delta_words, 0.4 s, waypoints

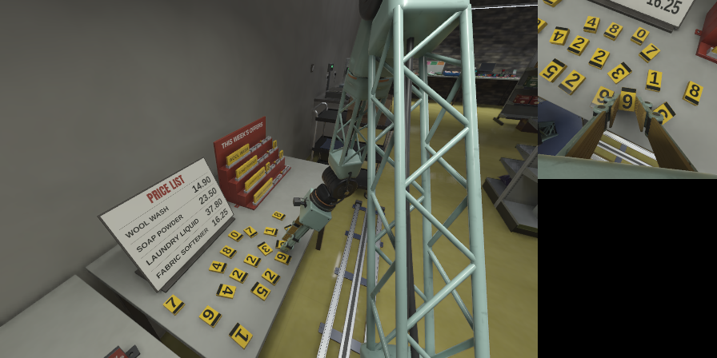R 74 658 580, -43 90 7, 18 0 98, 38. Base. Head -23 32. Camera 689, 0 53 85, 100 0 0

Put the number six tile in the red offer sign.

R right 1 up 32 away 30 tipnear 4 cw 11 tipleft 3 close 1
